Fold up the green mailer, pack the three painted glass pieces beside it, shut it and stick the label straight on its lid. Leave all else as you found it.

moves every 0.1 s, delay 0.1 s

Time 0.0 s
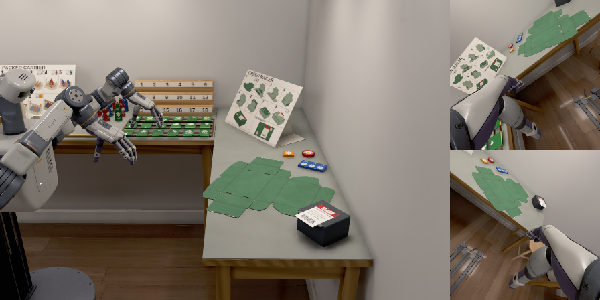C523 R414642556500600500600500499096t515488623i521606624m504606625r487607622l472604602e359626485 L418658675500600500400500501096t515512623i521394624m504394625r487393622l472396602e356649739

hold
R500499500 L500499500
R500495500e500495500 L500495500e500495500
R500490500e500490500 L500490500e500490500
R500484500e500483500 L500484500e500483500
R500480500e500479500 L500480500e500479500
R500475500e500476500 L500475500e500476500
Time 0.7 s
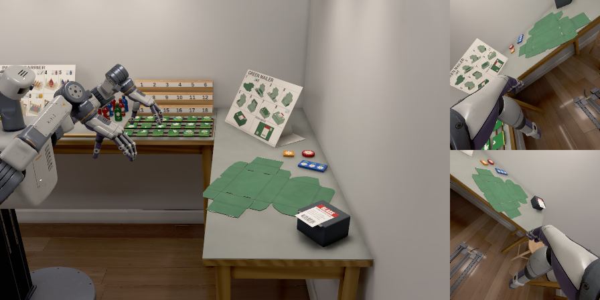C523 R414636556500600500600500499096t515488623i521606624m504606625r487607622l472604602e359621485 L418653675500600500400500501096t515512623i521394624m504394625r487393622l472396602e356644739

R500470500e500474501 L500470500e502474499
R500470500e500474502 L500470500e502474499
R500474500e500476501 L500474500e501476499
R500478500e500478500 L500478500e500478500
R500479500e500479499 L500479500e500478500
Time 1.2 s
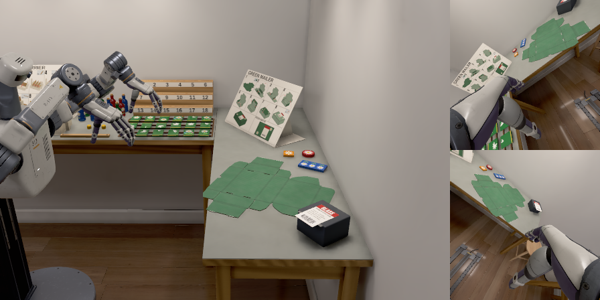C523 R414625556500600500600500499096t515488623i521606624m504606625r487607622l472604602e359611485 L418641675500600500400500501096t515512623i521394624m504394625r487393622l472396602e356634739

R500478500e500478500 L500478500e500478500
R500479500e500479499 L500479500e500478500
R500478500e500478500 L500478500e500478500
R500478500e500478500 L500478500e500478500
R500477500e500477500 L500478500e500478500
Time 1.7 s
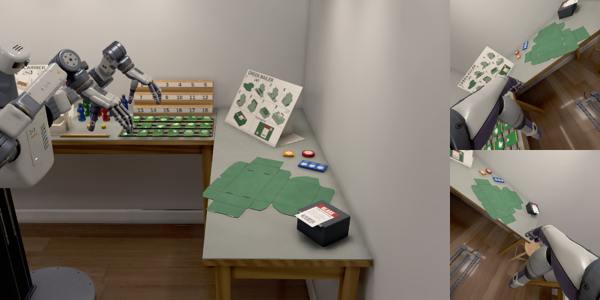C523 R414613556500600500600500499096t515488623i521606624m504606625r487607622l472604602e360599485 L418630675500600500400500501096t515512623i521394624m504394625r487393622l472396602e356622739

R500478500e500477500 L500478500e500477500
R500477500e500476500 L500476500e500476500
R500477500e500477500 L500476500e500476500
R500478500e500477500 L500478500e500477500
R500477500e500477500 L500478500e500477500
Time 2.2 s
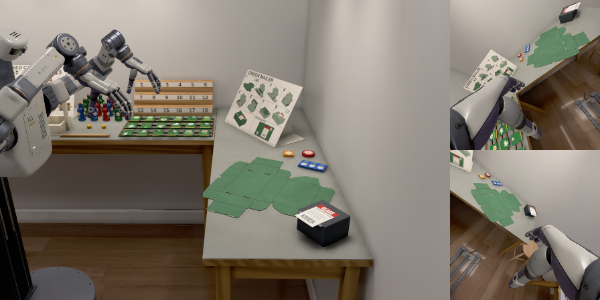C523 R414604556500600500600500499096t515488623i521606624m504606625r487607622l472604602e360590485 L418620675500600500400500501096t515512623i521394624m504394625r487393622l472396602e356613739

R500477500e500477500 L500477500e500477500
R500477500e500477500 L500477500e500477500
R500477500e500477500 L500477500e500477500
R500478500e500477500 L500478500e500477500
R500477500e500477500 L500477500e500477500
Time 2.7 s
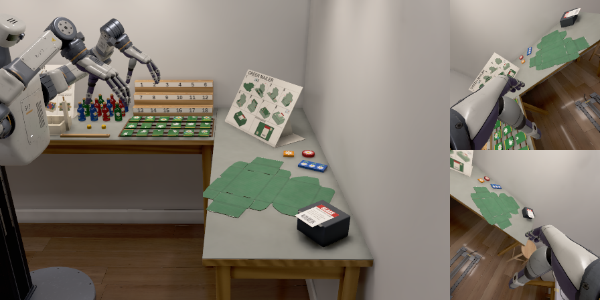C523 R414593556500600500600500499096t515488623i521606624m504606625r487607622l472604602e360579485 L418610675500600500400500501096t515512623i521394624m504394625r487393622l472396602e356602739

R500477500e500477500 L500477500e500477500
R500477500e500477500 L500477500e500477500
R500478500e500477500 L500478500e500477500
R500481500e500478499 L500481500e499478501
R500485500e500482498 L500485500e498481501
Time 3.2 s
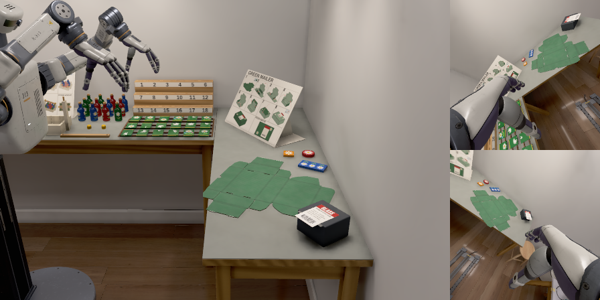C523 R414582556500600500600500499096t515488623i521606624m504606625r487607622l472604602e360567485 L418598675500600500400500501096t515512623i521394624m504394625r487393622l472396602e356590739

R500491500e500488499 L500491500e498488501
hold
hold
hold
hold
hold
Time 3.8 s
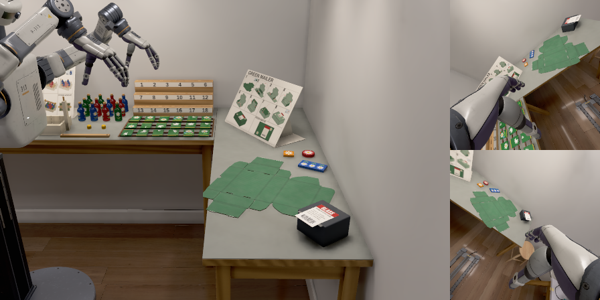C523 R414580556500600500600500499096t515488623i521606624m504606625r487607622l472604602e360564485 L418596675500600500400500501096t515512623i521394624m504394625r487393622l472396602e356587739

hold
Li501500500r500505501
Lm501500500r500528499l501515506
Li502500500m502500500r501560478l505546502
Lr502558452l507563477
Lr504533448l506546454
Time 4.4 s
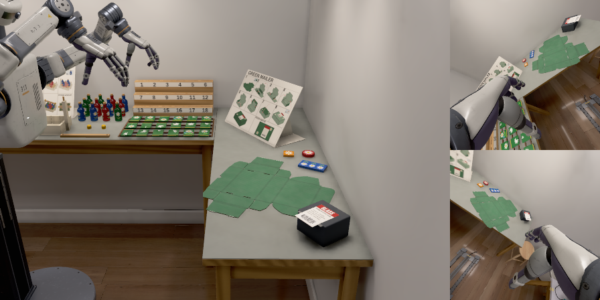C523 R414580556500600500600500499096t515488623i521606624m504606625r487607622l472604602e360564485 L418596675500600500400500501096t515512623i523395624m506394625r488453599l475443603e356587739

Ll503518458
Ll500500480
Ll501500497
Rt502501500i500502499 Lr500500499l501500498
Rt527518502i501506497m500506499r500502499
Rt554548492i503523487m500519496r499511496l498503498 Ll500499497
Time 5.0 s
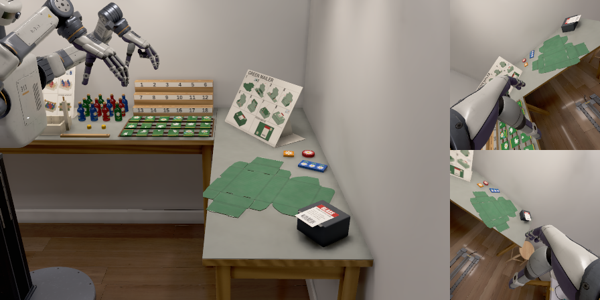C523 R414580556500600500600500499096t517489623i521605624m504606625r487607622l472604602e360564485 L418596675500600500400500501096t515512623i523394624m506394625r490460567l479462562e356587739

Rt556576473i505533478m500534487r497525488l495508495
Rt524588456i505533475m500533484r496528484l491514489
Rt488571459i503521480m501522486l491516486
Ri501508491m501511491r498510492l494509490
Rt483516491i500503496m500508492r499508491l497504495
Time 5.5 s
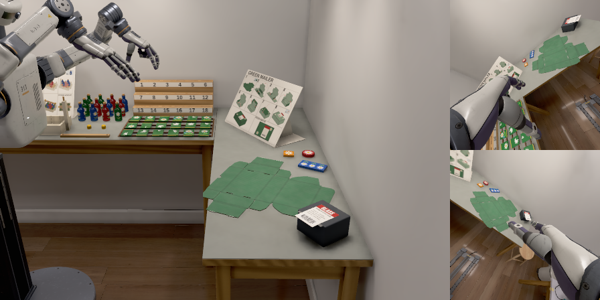C523 R414580556500600500600500499035t568594580i526642600m504647608r483637605l463619591e360564485 L418596675500600500400500501096t515512623i523394624m506394625r490460566l479461559e356587739

Rt493505497m500505495l498503497
R500507503500498499500t496502499r499504495l499501498 L502505500500502500500
R500525512500495498500l499503496 L509519499500507500500
R499543521499491497500 L515533498500512500500
R499554526499489497500t500501500 L520541497500514500500
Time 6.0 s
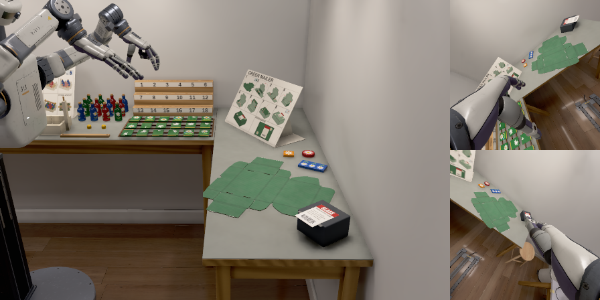C523 R413585558502600500600498503029t555603575i526641600m504653602r482645597l461621587e361567484 L419600675500600500400500506096t515512623i523394624m506394625r490460566l479461559e355589740

R500555527499489496500l500501499e511517500 L520541497500515500500
R500555527499489496500e512515502 L520541497500515500500
R499554526499489496500 L519541497500515499500
R498554526499489496500 L519541498500514499500
R499554527500489496500 L519542498499514500500
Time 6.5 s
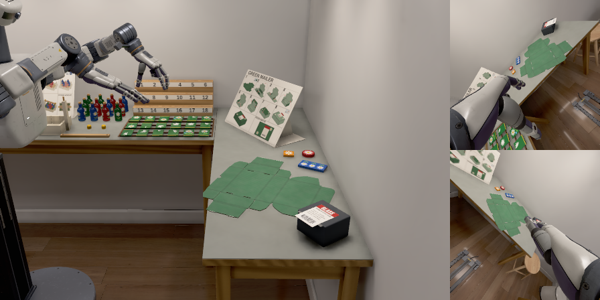C523 R414610571508600498598493521028t555604575i526641600m504653602r482645597l460623585e367574485 L428619673500600500405500530096t515512623i523394624m506394625r490460566l479461559e354597741

R499554527500489496500 L520541497499515500500
R499555526499488497500e522522512 L520542497500515500500e506510497
R499555525499489496500e522523514 L519541497500515499500
R499555526499489496500e523526515 L519541497500515499500
R499554526499489496500e523531518 L519541497500515499500
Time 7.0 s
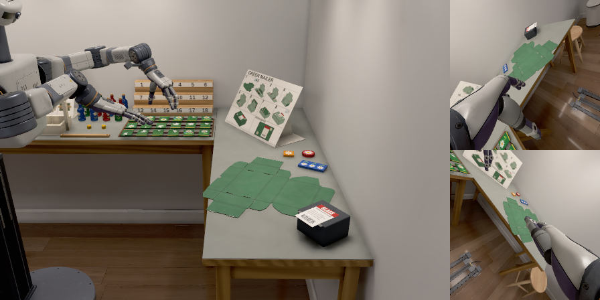C523 R414633582513599498592488537028t555604575i526641600m504653602r482645597l460623585e376583490 L437637672499600500413499550096t515512623i523394624m506394625r490460566l479461559e356601740

R500554527499489496500e522533518 L520541497500514500500
R500555526499489496500e520536519 L520541497500514500500
R499555526500489496500e517536520 L519541497499514500500e510509494
R499554526500488496500e515536520 L519540497499515499500e516513488
R498554526499489496500e512537521 L519541497500515499500e519519486
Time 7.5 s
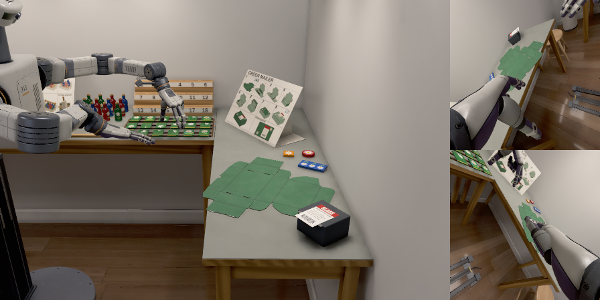C523 R414661595520598500582483554028t555604575i526641600m504653602r482645597l460623585e387601501 L447658671500600500429500570096t515512623i523394624m506394625r490460566l479461559e364608735

R499554526499489496500e510540522 L519542497500515500500
R500547522499490496500e507533519 L517536498500513500500
R500530513 L511522498
hold
hold
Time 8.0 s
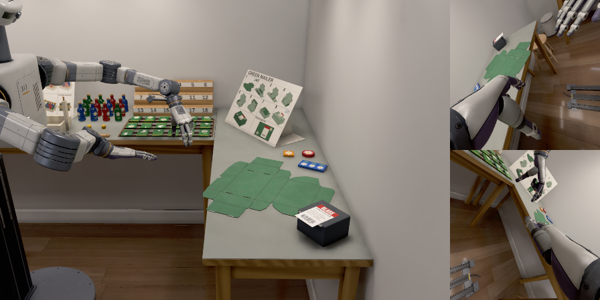C523 R414681605525597502573480566028t555604575i526641600m504653602r482645597l460623585e390613508 L454673669499600500444500583096t515512623i523394624m506394625r490460566l479461559e371615729

hold
hold
hold
R501500500
R501500500 L500500501
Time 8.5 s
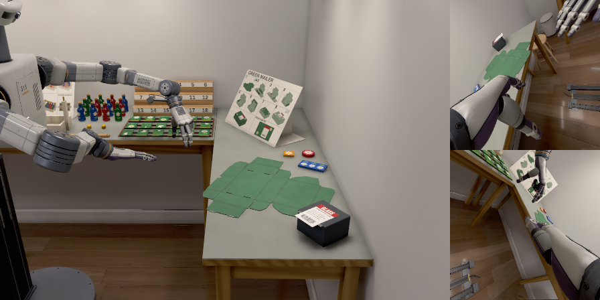C523 R414681605525597502573480566028t555604575i526641600m504653602r482645597l460623585e390614508 L454673669500600500444500583096t515512623i523394624m506394625r490460566l479461559e371615729

hold
L501500501
hold
hold
hold
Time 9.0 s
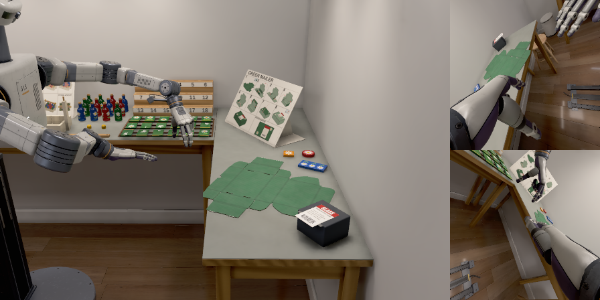C523 R414681605525597502573480566028t555604575i526641600m504653602r482645597l460623585e390613508 L454673670500600500444500583096t515512623i523394624m506394625r490460566l479461559e371615729

B504500499
B514500498
B526500496
B538500494
R504502500 B547500492
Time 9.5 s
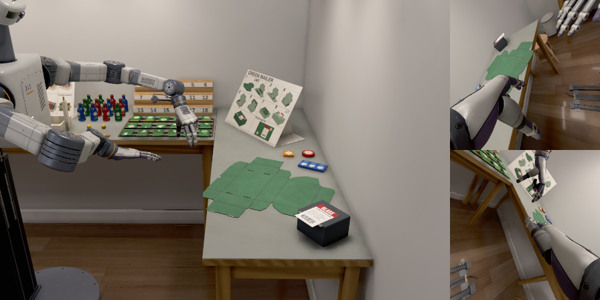C523 R422681604526597502573480565028t555604575i526641600m504653602r482645597l460623585e398614507 L463673668500600500444500583096t515512623i523394624m506394625r490460566l479461559e381615728

B556500490
B562500489
B567501489
B570502489
B570502488
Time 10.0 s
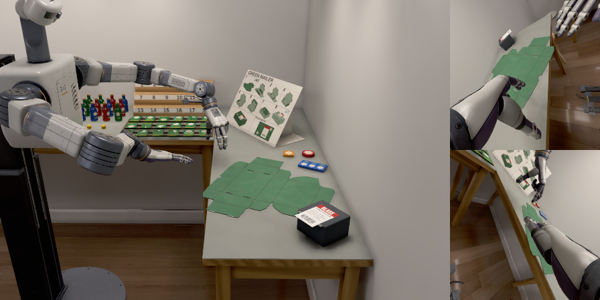C523 R455681599525597501576480562028t555604575i526641600m504653602r482645597l460623585e427613503 L498673661500600500448500585096t515512623i523394624m506394625r490460566l479461559e418615725

B568502488
B564503489
B557504490
B549503492
B539503493
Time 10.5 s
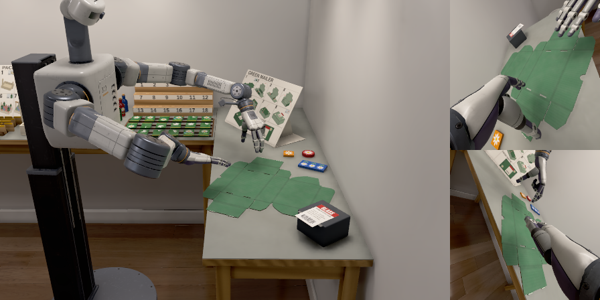C523 R486681594525597500578480559028t555604575i526641600m504653602r482645597l460623585e454613499 L532673655500600500451500587096t515512623i523394624m506394625r490460566l479461559e454615721

B528502495
B516501497
hold
L497498500
hold
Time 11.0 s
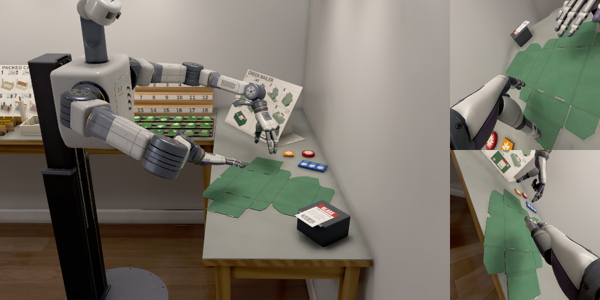C523 R494681593525597500579480558028t555604575i526641600m504653602r482645597l460623585e461613498 L540673653500600500452500588096t515512623i523394624m506394625r490460566l479461559e463615720

hold
hold
R502517501 L502515501
R502533502 L501529503
R502545503500499500500e497529508 L501540504
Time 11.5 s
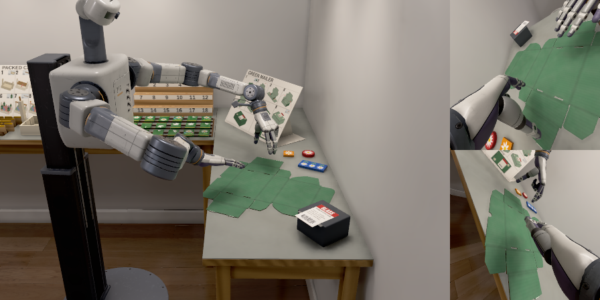C523 R494686593525597499579480558028t555604575i526641600m504653602r482645597l460623585e461617499 L540678654500600500452500588096t515512623i523394624m506394625r490460566l479461559e463617719

R503545503e497527508 L502540503
R502540502e497523508 L502536503
R501535501 L501531502
R501525501 L501522501
R500519500 L500517501
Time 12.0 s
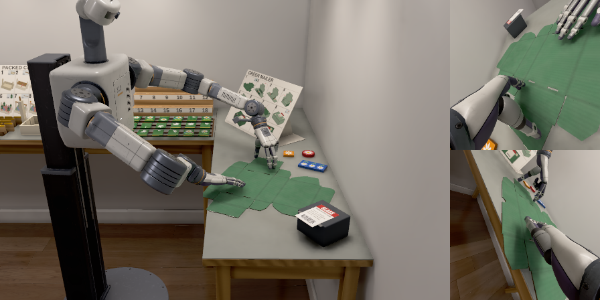C523 R495703594525597500578480559028t555604575i526641600m504653602r482645597l460623585e460626502 L541692655500600500452500588096t515512623i523394624m506394625r490460566l479461559e463623717

R500514500 L500512500
R500514500 L499514500501499500500
R501512500i502501498 L500514500
R501509499499500502500i503500500 L499513501m500499501
R501507497498499503500i504496503 L497513501502499503500
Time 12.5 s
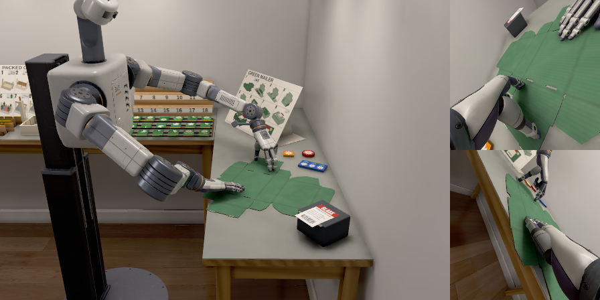C523 R494707594528596501578477559031t555604575i524645595m504655600r482645597l460623585e457632503 L541694654502600498451503587096t514513623i523394624m507395624r490460566l479461559e463625716

R501506494498497503500i505496503 L493513500502498503500
R500506491498496503500i505496503m501497504 L488513500502497503500m499498502
R499506489498495503500i505495504m501496504 L484513500502496503500t503499501
R497506487498494503500i504495504m500496504e500487491 L480513499502495503500t506499501m501499502
R496506485497494503500i503495503m500495505e499487490 L478513497502494504500t507500501m503502502
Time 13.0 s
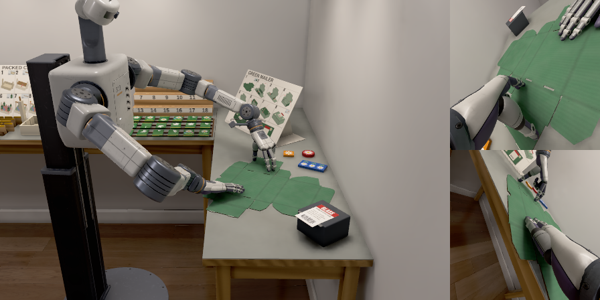C523 R495707591527596504574476563032t555604575i528646594m505655599r482645597l460623585e456630499 L537695654503600498446503584096t510512622i523394624m504388625r490460566l479461559e460624720

R496506484497493503500i502496502e498487490 L476512497502494504500t509499501m503505502
R497505485497493503500i501498500m500496505e496489489 L476512497501493504500t510500501m503508502
R498505485498493503500i501495503m500496505e497487489 L475512498501493503500t511500501m504510502
R498504485498493502500i500497504m500495506 L476511498502493503500i501500500m504513503e492495508
R498504486498493502500t501500500i500496505m500494507r500499502 L477511498502493504500m503515503
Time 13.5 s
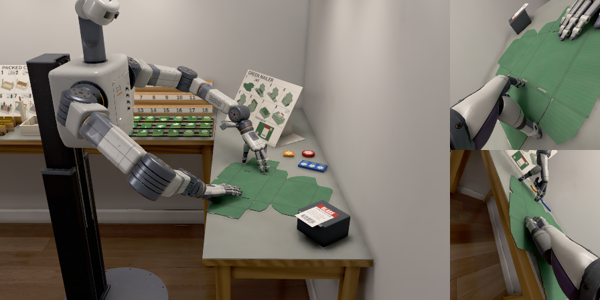C523 R493708585526596506566477571032t555604574i529646591m504657597r482645597l460623585e453625493 L528695653503600498437504577096t518513623i523394624m506386624r490460566l479461559e455622725

R499504487498493502500i499496506m500494508r500500501 L478511498502494504500m502516503
R499505489498494502500m500494508 L479511498502494504500t503498501m501516503
R499505490498495502500t499500500i499496506m501492509 L481511498502495504500m501517503
R499505491498496502500t501500500i499495507m501493509 L483511499502495504500m502517503
R500505492498497502500t500500501m501492509 L486511499t502497501m502518503
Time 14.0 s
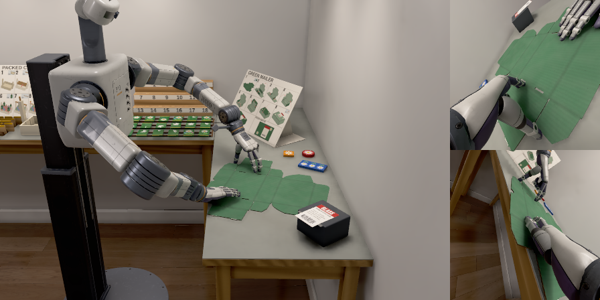C523 R493707581526596508559477577032t555604574i528646592m503656599r482645598l460623585e451623490 L522695652503600498430504571096t517513623i524394624m506388624r490460566l479461559e452621727

R500505494498498502500i499494507m502492509 L489511500502498504500m502519503
Rt499500500i499493508 Lt501497501m501519503
Rt499501500i499493509m502491509 L495511501m501518503
Ri499492509m502490510 Lm500517503
Ri499493508m502489511 Lm500518503
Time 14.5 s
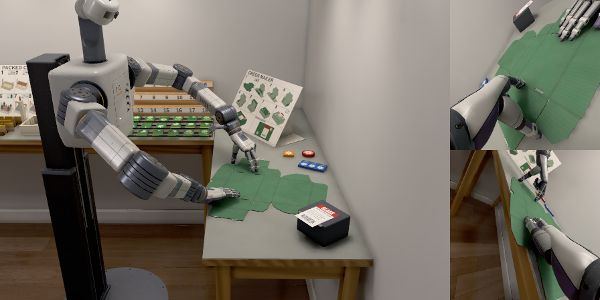C523 R493707580526596509557477579031t556604575i527646594m503655600r482645598l460623585e450622488 L519695651504600497428504570096t516513623i524394624m507392624r490460566l479461559e450621728

Rt501500500
Rt501500500m503490510 Lt502497501
Ri499494508 L496507502
R500508497t501500500m503490511 L497498501m500518503
Ri498492509 L499489501
R500508498i498493508m503489511 L501482500
R500509498i498492508 L507476499500498503500t499501500m500498500
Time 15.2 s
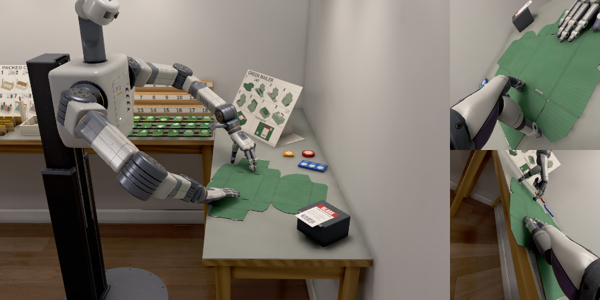C523 R493707580527596510557476579031t557603574i527645595m504654601r482645598l460623585e449622488 L518693651501600499428502570095t517510624i524394624m507407627r490460566l479461559e450620728

Rt498501500i498494507 L512474498496496504500t498502499m500487498
R498510497 L516479498491493507500m500485498
R495509497i498493507 L519486498487491509500
R492509497t501500500i498493507m503489511 L521493498485490510500
R490508497i499493507 L522496499484490510500m499498499
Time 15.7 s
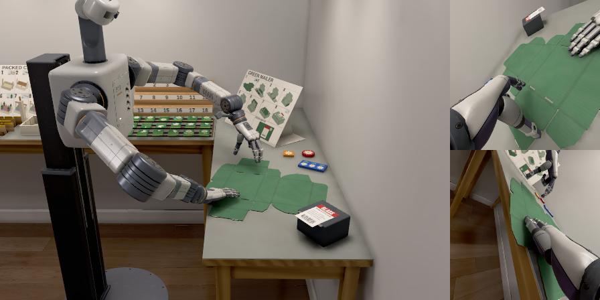C523 R492707580527596511557475578031t556604574i526645595m503654601r482645598l460623585e448623488 L524683650492599487422502563096t515512623i524394624m507395626r490460566l479461559e452618728

R489508497i500491509m504489512 L521497499484489509500e507504494
R489508498m505488512 L519497498485489509500m500499500
R491509498t499500500i502491509 L520497499485489509500
R493509499i503491509m505489511 L520498499484489510500
Rm505489511 L520499499484489510500
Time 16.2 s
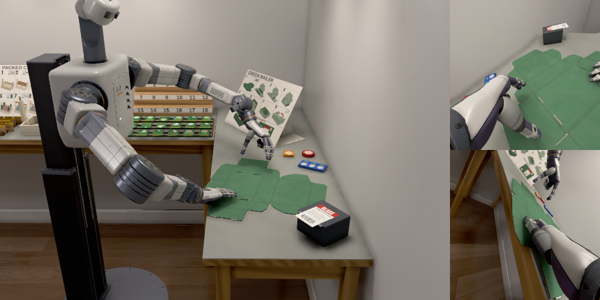C523 R489707580527596510558475578030t556604574i523644596m503654602r482645598l460623585e447624487 L533681648482590461412503548096t515512623i524394624m506393625r490460566l479461559e455621724

R495509499496499504500i504490510m506488511 L519498499485489510500
Ri505490510 L519498498485489510500
L519498498485489510500
Ri505490510 L519499498484489509500
Ri506490510 L519499499485489509500
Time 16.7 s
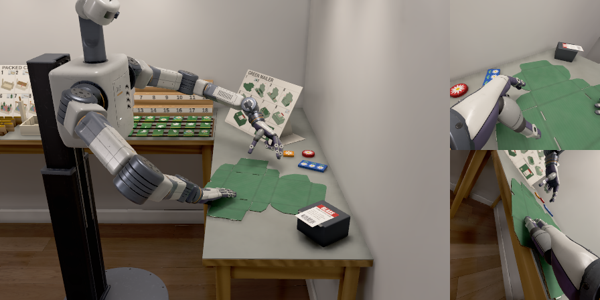C523 R489707580527596510558475577030t556604574i524644596m504653602r482645598l460623585e447624487 L541679647478576439406499533096t515512623i524394624m507393626r490460566l479461559e457626721

L518499498484489509500
Ri506490511 L519498498484489510500
Rm506488512 L518499498485489510500
Ri506489510 L519499498485489510500
Ri507491509 L518500498485489509500
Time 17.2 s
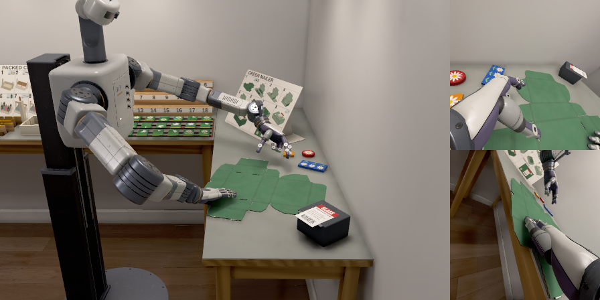C523 R489707580527596511559475577030t556604574i525644596m505653602r482645598l460623585e447624486 L549677645480554418402490517096t515512623i524394624m507393626r490460566l479461559e460632715

Rm505488511 L518499497484489509500e506510488
Ri506490510 L515499498487491508500
Ri506490510m504488511
Ri506490509
hold
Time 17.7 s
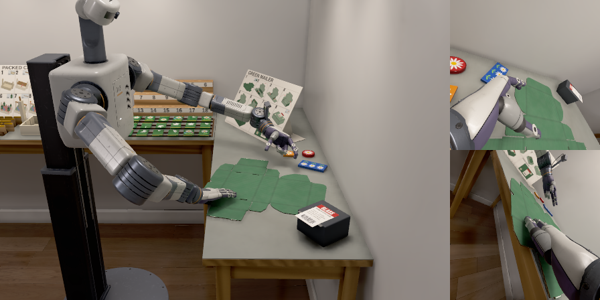C523 R489707580527596511559475577030t556604574i526644596m505653602r482645598l460623585e446624486 L557676644487533407402479506096t515512623i524394624m507393626r490460566l479461559e462636710

Ri507490509m503489511
Ri507490510
hold
L500501499
Ri506489510
hold
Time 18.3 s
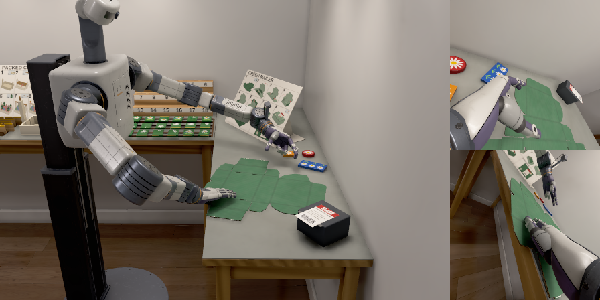C523 R489707580527596511559475577030t556604574i526644597m505653602r482645598l460623585e446624486 L556676644487534407402479506096t515512623i524394624m507393626r490460566l479461559e462636710

Rm502488512
hold
Ri507489510
hold
hold
Ri507489510m502489511
hold
hold
Rm501489510
hold
Ri507489511
hold
hold
hold
Ri507490510
hold
Ri507489510m501490510
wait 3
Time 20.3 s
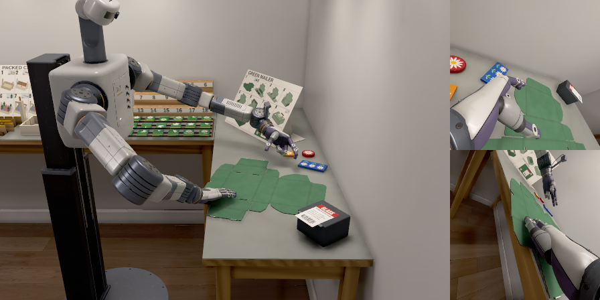C523 R489707580527596511559475577030t556604574i527644596m505653602r482645598l460623585e446624486 L556676644487534407402479506096t515512623i524394624m507393626r490460566l479461559e462636710

Ri508489510
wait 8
Ri508488511
Rm500490511
hold
hold
Rm501489511
Rm501488512
hold
Rm501488511
hold
Rm501489510
